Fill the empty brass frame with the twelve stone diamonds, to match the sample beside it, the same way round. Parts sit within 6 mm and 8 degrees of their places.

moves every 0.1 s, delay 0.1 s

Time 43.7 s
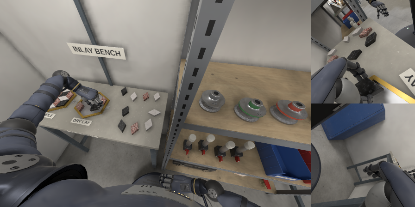C552 R520682260474588540404480481096t515488623i521606624m504606625r487607622l472604602e611607206 L404640356503600499402503520037t515481624i523428626m506428625r489457556l478458551e383587287

hold
hold
L500506499
L500511498500500501500
L501512498
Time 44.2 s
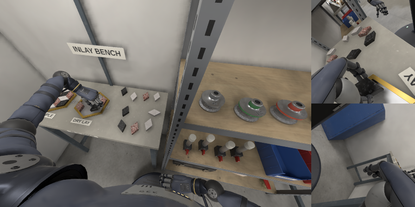C552 R520682260474588540404480481096t515488623i521606624m504606625r487607622l472604602e611607206 L404642355502600500402502520037t515481624i523428626m506428625r489457556l478458551e382587287

L502510498t501488498i500507499m500505499
L502508498t500496500i500502500m500502500
L501505499t500501500i500499500m500499500
Lt500502500i500498500m500498500
L500500500t500503500i500497500m500497500
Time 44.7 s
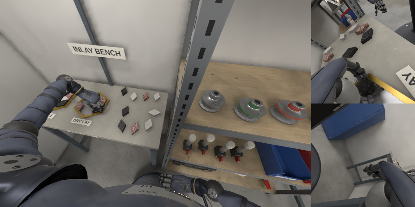C552 R520682260474588540404480481096t515488623i521606624m504606625r487607622l472604602e612607206 L404646355501600500402501520040t515482625i524427626m506427625r489457556l478458551e383589287

Lt500504500i500496500m500496500
Li500495500m500496500r500500503l501502502
Lt500501500m500497500r500501504l500501503
Lr500502507l501502506
L500499500r500500504
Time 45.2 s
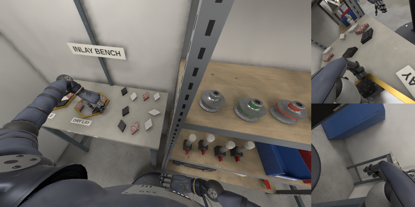C552 R520682260474588540404480481096t515488623i521606624m504606625r487607622l472604602e611608206 L404646355501600500402501520049t515486625i524421626m506422625r490458559l478460554e383589287

L500492500r500500504l500500503
L502484498500501500500l500500502
L510480493500502500500r500500502
L520480487500502500500
L528486482499502500500r500501501l501500501
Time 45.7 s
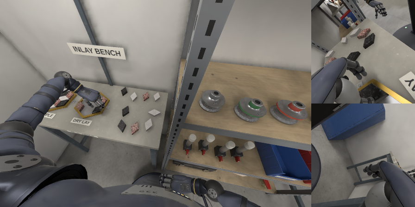C552 R520682260474588540404480481096t515488623i521606624m504606625r487607622l472604602e612607206 L408639353501600500402501522049t515485625i524421626m506422625r490459564l478461559e381587285

L533494479499502499500r500501501
L535498478e492498486
L534500477500501499500
L535500477500502499500r500500501
L535500477500502500500
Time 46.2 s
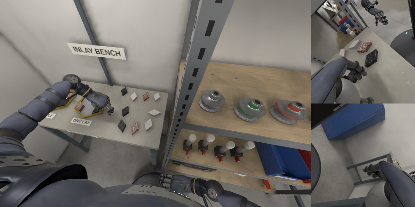C552 R520683260474588540404480481096t515488623i521606624m504606625r487607622l472604602e611608206 L426637341501600500403501525049t515485625i524421626m506422625r490460565l479461559e377586278

L535500477500502500500
L534501478500502499500
L531503481
L526504484499501499500
L518506488499502499500
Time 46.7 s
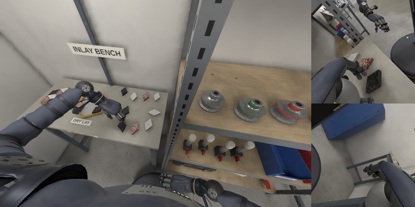C552 R520683260474588540404480481096t515488623i521606624m504606625r487607622l472604602e611608207 L444637329501600500404501528049t515485625i524421626m506422625r490460566l479461559e377589275

L510506493
L504504497
hold
hold
L500500500
L500502500
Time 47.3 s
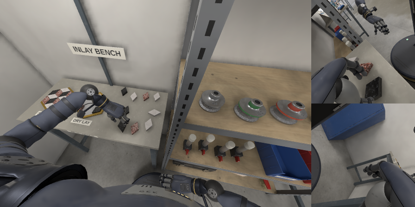C552 R520683260474588540404480481096t515488623i521606624m504606625r487607622l472604602e611608206 L448639326502600499405502530049t515485625i524421626m506422625r490460566l479461559e378592275

L500512500
L500522500
L500520500
L500513501t500496500i500506500m500504500
L500506500t500495500m500505500
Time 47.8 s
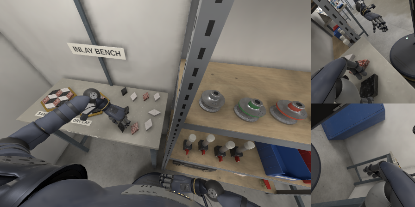C552 R520683260474588540404480481096t515488623i521606624m504606625r487607622l472604602e611608206 L448647326502600499405502530049t515485625i524421626m506422625r490460566l479461559e380594274

L500503500t500495500i500507500m500505500
L500501500t500495500m500505500
Lt500499499i500503499m500501499
Lt500493499i499505499m500503499r500500499l500500499
Lt501486497i499508498m500505498r500500497l500500497
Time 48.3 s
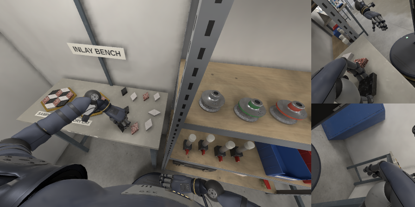C552 R520683260474588540404480481096t515488623i521606624m504606625r487607622l472604602e611608207 L448648326502600499405502530040t515482625i524427626m506427626r490460566l479461559e380595274

Lt501483497i499509498m500507498
Lr500500497
L500499500t501484497i499509498m500507498r500500497l501499498
L500493500l501499498
L499486500500499500500r500500497l501499498
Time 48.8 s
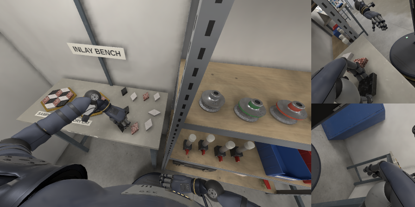C552 R520683260474588540404480481096t515488623i521606624m504606625r487607622l472604602e611608206 L448649326502600499405502530037t515480624i524428625m506428625r490460562l479460556e380595274

L496480503500492500500
L492478506500485500500r500499497l500500498
L486482510500483500500
L482489513500482500500
L479494515500482500500t502483496r500499498l500499498
